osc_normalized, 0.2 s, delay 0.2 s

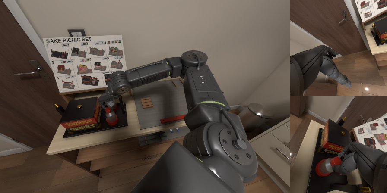R 481 -133 940, -1 1 -100, 87 50 0, 13, tips 12 21 104, 13 56 105, 6 38 52, -9 36 47, -19 35 43. L 428 342 1163, 0 0 -100, -100 0 0, 81, tips 13 10 103, 18 -89 104, 3 -90 105, -11 -90 102, -24 -88 86. Base. Head -42 43. Camera 114 -56 1328, 54 -50 -68, -67 -74 0

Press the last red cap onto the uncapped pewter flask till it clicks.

[0.001, -0.001, -0.004, 0.000, 0.000, 0.000, 0.62, 0.000, -0.032, 0.007, -0.001, 0.026, 0.007, 0.000, 0.000, 0.000, 0.000, 0.000, 0.000, 0.000, 0.000, 0.000, 0.000, 0.001, 0.000, 0.000, 0.000, 0.000, -1.00, 0.000, 0.000, 0.000, 0.000, 0.000, 0.000, 0.000, 0.000, 0.000, 0.000, 0.000, 0.000, 0.000, 0.000, 0.000, 0.000, 0.000, 0.000, 0.000, 0.000]
